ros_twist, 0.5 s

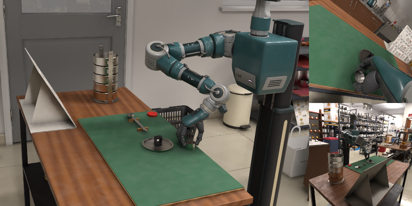R 351 42 40, 1 1 -100, 97 -26 1, 37, tips 15 20 125, 24 72 125, 6 73 126, -10 40 66, -21 39 59. Base. Camera 1129 1318 737, -41 -85 -34, -91 41 5

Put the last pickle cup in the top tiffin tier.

twist: {linear: {x: 0.000, y: 0.000, z: 0.000}, angular: {x: 0.00, y: 0.00, z: 0.00}}
gripper: {position: 0.020}
thumb: {thumb_x: 0.002, thumb_y: 0.028, thumb_z: -0.006}
index: {index_x: -0.001, index_y: -0.015, index_z: -0.005}
middle: {middle_x: 0.000, middle_y: -0.014, middle_z: -0.006}
ring: {ring_x: 0.000, ring_y: -0.001, ring_z: -0.010}
little: {little_x: 0.001, little_y: 0.002, little_z: -0.009}
cmd_vel: {linear: {x: 0.000, y: 0.000}, angular: {z: 0.000}}
